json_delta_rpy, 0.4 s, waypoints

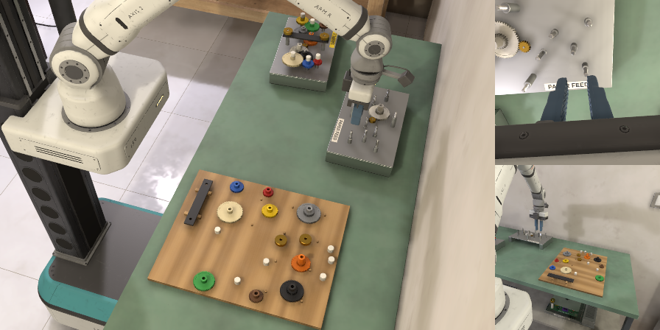R 670 149 974, 0 1 -100, -1 -100 -1, 22. Base. Camera 714 -821 1893, -20 62 -76, 95 31 0

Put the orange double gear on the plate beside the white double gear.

{"arm": {"position": {"x": -13.8, "y": -146.9, "z": -17.4}, "rotation": {"roll": -0.2, "pitch": 0.1, "yaw": 0.0}}}
